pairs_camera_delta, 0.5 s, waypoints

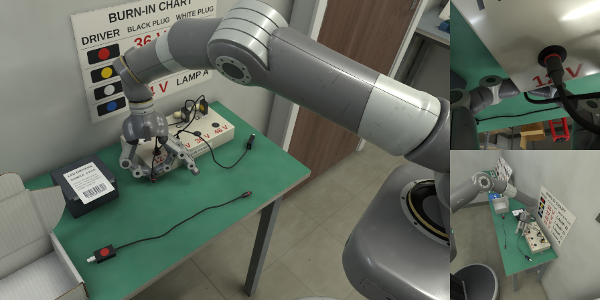R -189 62 986, 7 90 42, 96 -18 23, 5, tips 0 -17 158, 30 108 169, 0 12 160, -30 107 170. Base. Camera 754, 8 -74 -67

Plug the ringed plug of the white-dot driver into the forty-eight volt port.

position x=+11 y=-36 z=-51 rotation rx=+0.1 ry=-0.1 rz=+0.0 grip=-5 thumb thumb_x=+0 thumb_y=+12 thumb_z=-6 index index_x=+0 index_y=-12 index_z=+7 middle middle_x=+0 middle_y=-18 middle_z=-9 ring ring_x=+0 ring_y=-10 ring_z=+6 | base forward=+0 left=+0 turn_left=+0.0
